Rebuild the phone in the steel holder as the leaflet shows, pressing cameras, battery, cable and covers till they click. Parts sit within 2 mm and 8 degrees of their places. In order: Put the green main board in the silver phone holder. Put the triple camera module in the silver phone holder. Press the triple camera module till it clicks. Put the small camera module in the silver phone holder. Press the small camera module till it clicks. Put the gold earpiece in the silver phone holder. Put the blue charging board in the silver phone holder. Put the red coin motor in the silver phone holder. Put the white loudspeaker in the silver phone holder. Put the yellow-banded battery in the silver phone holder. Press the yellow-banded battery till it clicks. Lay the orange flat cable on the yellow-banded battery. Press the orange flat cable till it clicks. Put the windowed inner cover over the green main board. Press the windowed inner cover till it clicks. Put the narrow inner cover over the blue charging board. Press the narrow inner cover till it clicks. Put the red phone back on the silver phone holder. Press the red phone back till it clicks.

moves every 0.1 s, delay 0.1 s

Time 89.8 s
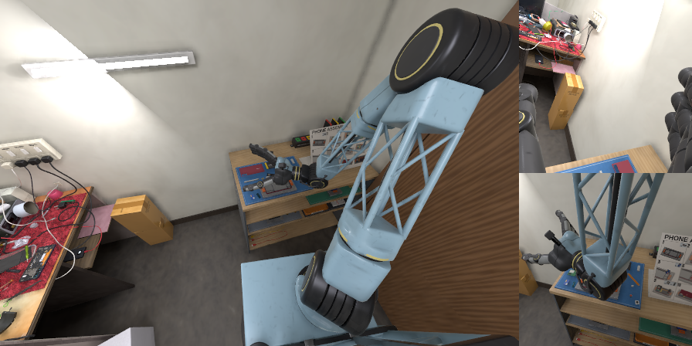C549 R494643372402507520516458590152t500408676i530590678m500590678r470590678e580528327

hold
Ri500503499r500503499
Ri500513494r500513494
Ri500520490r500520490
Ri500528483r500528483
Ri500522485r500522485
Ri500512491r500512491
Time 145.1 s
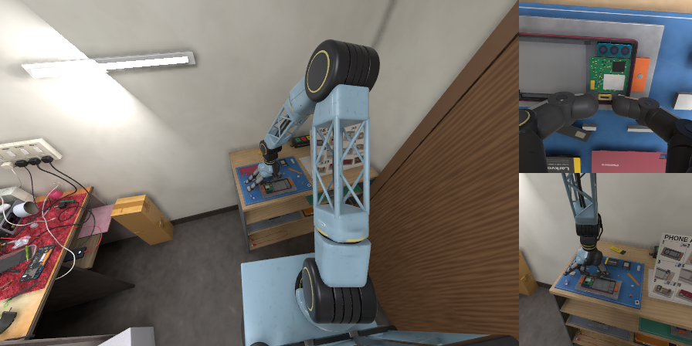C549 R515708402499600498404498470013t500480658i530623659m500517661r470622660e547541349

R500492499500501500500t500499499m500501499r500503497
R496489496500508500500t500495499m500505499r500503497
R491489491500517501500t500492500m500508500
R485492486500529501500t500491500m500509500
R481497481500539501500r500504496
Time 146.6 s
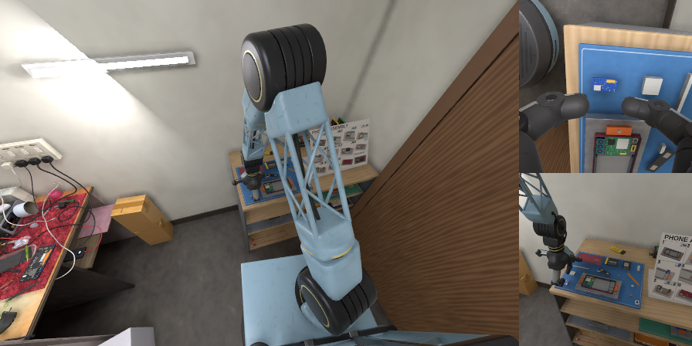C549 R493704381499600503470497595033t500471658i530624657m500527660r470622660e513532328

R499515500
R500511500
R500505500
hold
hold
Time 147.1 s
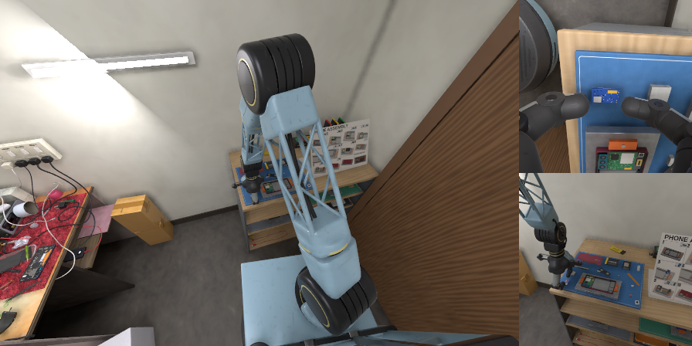C549 R493710381499600503470497595033t500471658i530624657m500527660r470622660e510536332

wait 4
R501505500500501501500
R501510500
R501509500
R499505500
hold
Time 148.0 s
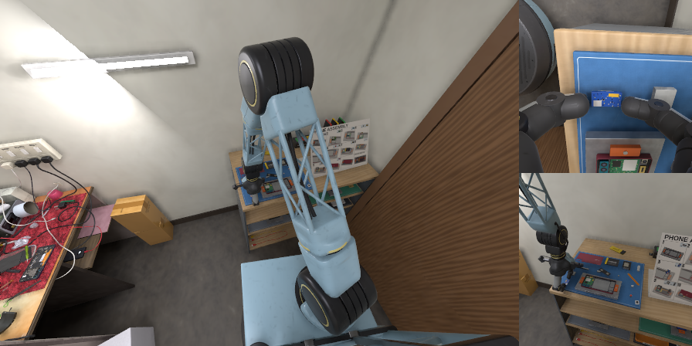C549 R493713381498600503471497596033t500471658i530624657m500527660r470622660e510538335

hold
Rt500504500m500498500r500503497
Rt500507500m500495500
hold
Rt500504500m500495500
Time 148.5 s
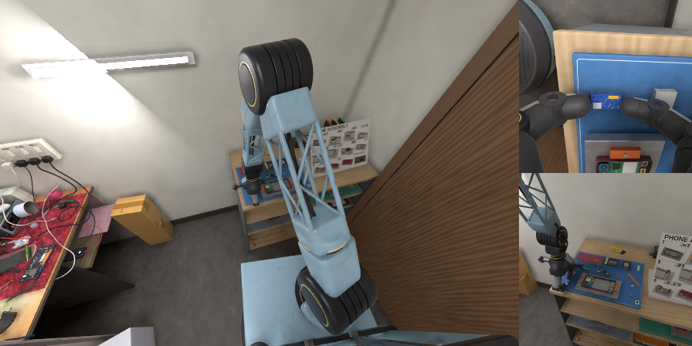C549 R493713381498600503471497596027t500475658i530624657m500524660r470621660e510538335

Rt500498500m500499500
Rt500500499i500496504m500495498r500501499
Ri500493506r500498502
Rt500502499i500493506r500496503
Ri500493506r500496503
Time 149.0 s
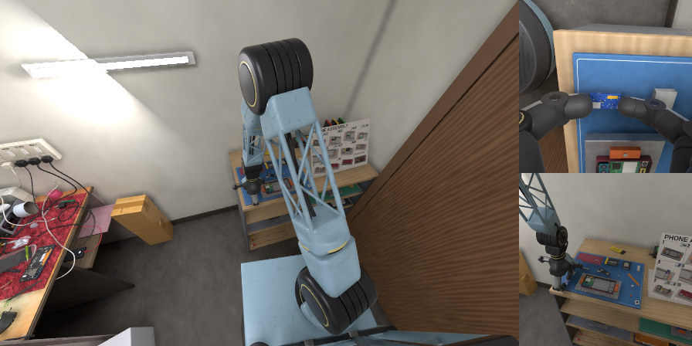C549 R493713381498600503471497596026t500474658i530622660m500523660r470620662e510538335

Ri500492506r500496503
Ri500494504r500495504
Ri500498502r500495504
R500499500i500498501r500498502
R500497500t500502499i500497501r500502498
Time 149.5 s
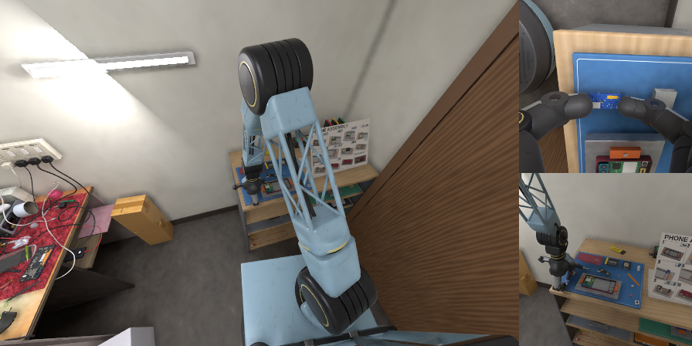C549 R493713381498600503471497596026t500474658i530613667m500523660r470613667e510538335

R500492500i500499500m500497499
R500487500i500499500r500504496
R500480500i500501500r500506496
R502476501i500501500
R510479505i500501499
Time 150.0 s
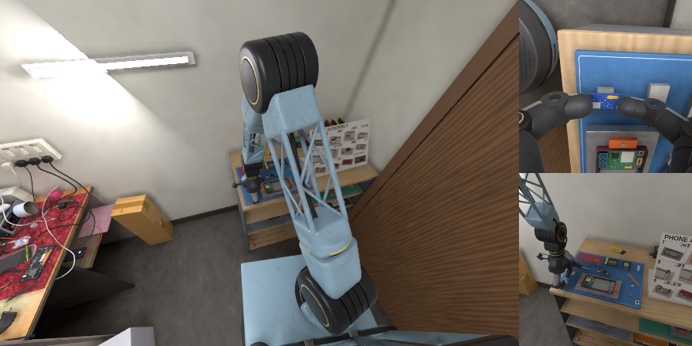C549 R493708380498600503471497596026t500474658i530610668m500523660r470611668e512534331

R521486510
R535494518
R545498523i500502499r500503497
R550500526
R550500526e524505515
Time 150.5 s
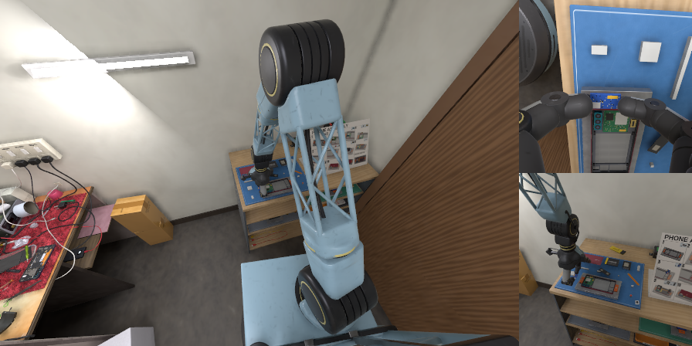C549 R509702389498600503471497596026t500474658i530612667m500523660r470614666e525531333

R550500525500500499500r500505496e523505514
R549500525e525506514
R551500525
R548500525
R537501519
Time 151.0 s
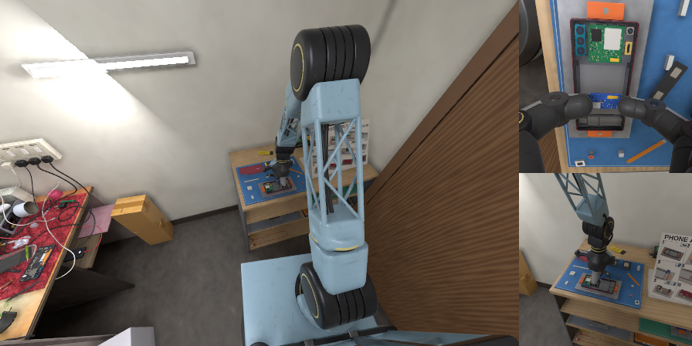C549 R532702401498600503471497596026t500474658i530613666m500523660r470614666e536533339

R524503512
R511509506501500499500
R503516502
R500516500
R500510500
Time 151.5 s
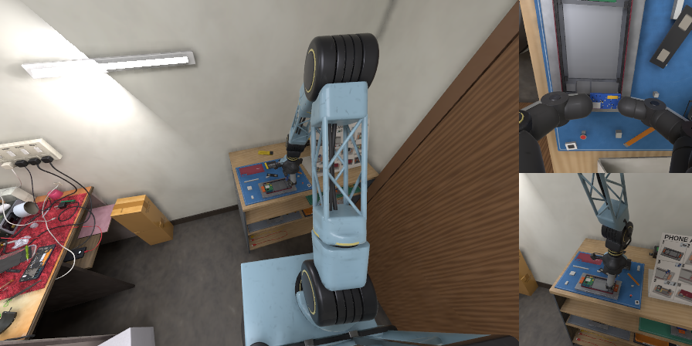C549 R544705408499600503471497596026t500474658i530613666m500523660r470614666e543537345

R500504500
hold
hold
R500500499
hold
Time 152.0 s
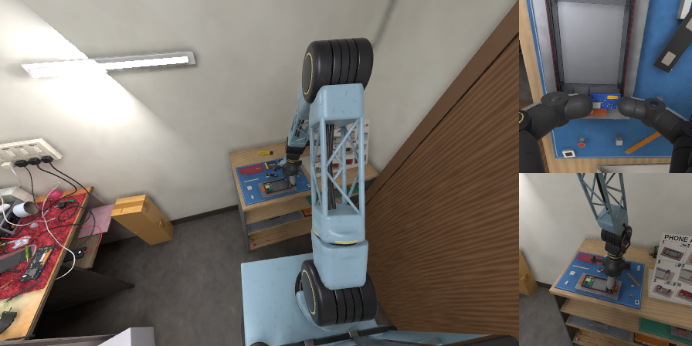C549 R544708408499600503471497596026t500474658i530613666m500523660r470614666e542539346

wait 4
R499502500
R499504499
hold
hold
hold
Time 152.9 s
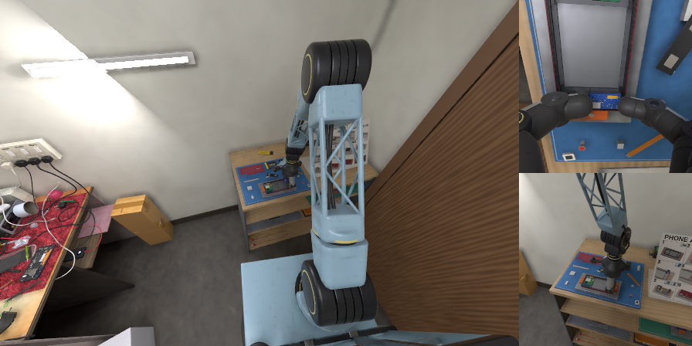C549 R543709407499600503471497596026t500474658i530613666m500523660r470614666e542540347

Rt500501500m500499499r500502499
Rt500499500m500499500r500501500
Rm500501500
hold
Rt500498500i500501499m500503500r500501499
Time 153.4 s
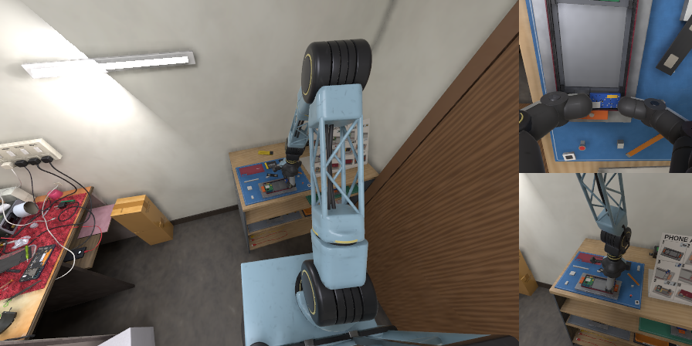C549 R543709407499600503471497596027t500474658i530613666m500524660r470614666e542540347

Ri500507495m500502500r500506495
Ri500509493
Ri500509493r500505496
R499498500i500506495r500505496
R499495500r500505496
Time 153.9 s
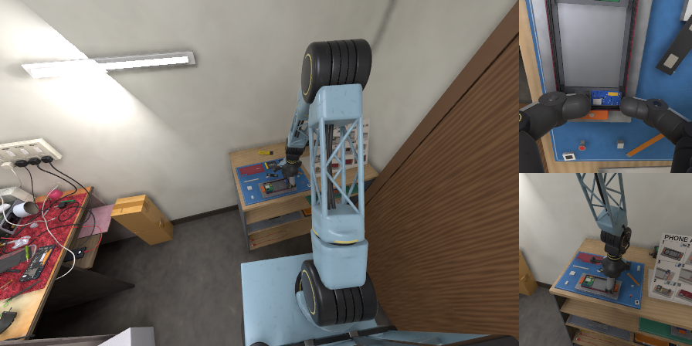C549 R543709407499600503471497596030t500472658i530622659m500526660r470617664e542539347

R500494500i500502498r500505496
Rr500505495
Rr500504496
Rr500504496
hold
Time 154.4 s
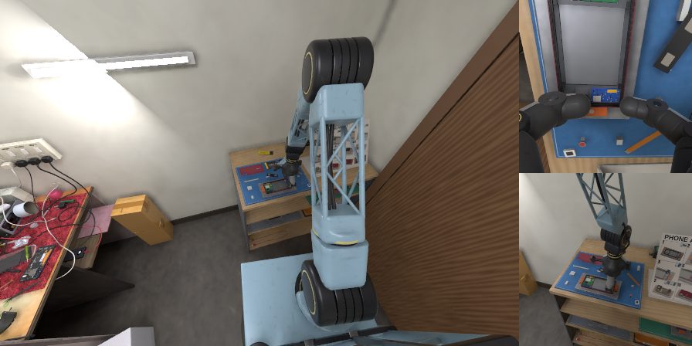C549 R543708407499600503471497596030t500472658i530624657m500526660r470620661e542539346

R500498500
R500494500
R504490500499500500500t500504500m500496500r500504496
R512488499t500505500m500495500
R523490500498500500500m500495500
R534495499497500500500t500504500m500495500
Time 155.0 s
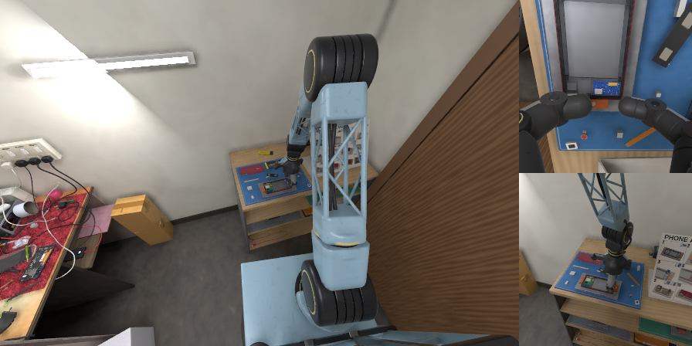C549 R546704407499600502471498596024t500475658i530624657m500522660r470620661e545536343

R541499499497500499500t500503500m500495500
R543500499497500499500t500503500
R536501499497500499500t500503500
R526503499t500502498i500499501m500495497r500504497
R515508500t500500499i500501500m500500499r500505496
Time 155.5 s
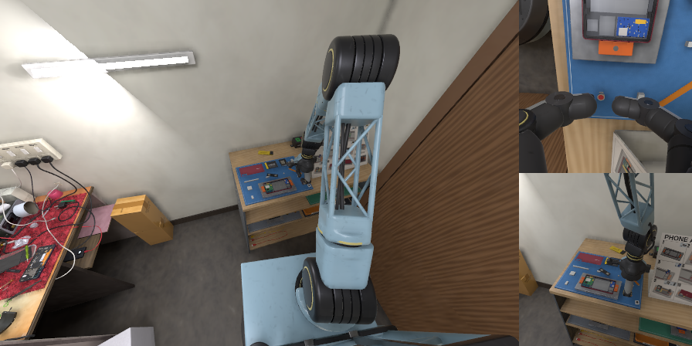C549 R564703407500600497471503596015t500479658i530624657m500517660r470620661e553537345

R506514500t500501500m500501500
R501516500t500501501
R500513501
R500507500
hold
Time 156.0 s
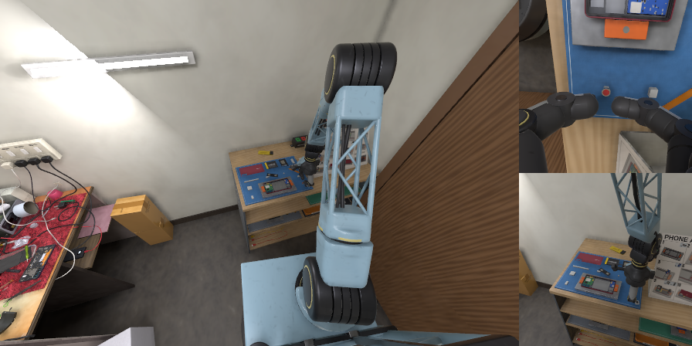C549 R569709407500600497471503596013t500480658i530624658m500517660r470623658e556541349

hold
hold
hold
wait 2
R499505500
R498509500
